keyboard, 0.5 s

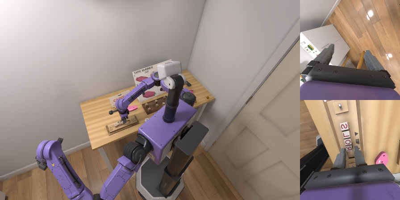R -176 1077 695, -4 100 0, -44 -1 90, 28. L -495 858 260, -40 91 -5, 86 36 -36, 94. Base. Camera 1142, 3 76 65, 100 -4 0

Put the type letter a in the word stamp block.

R> d50 r29 w90 i5 e3 j16 z6
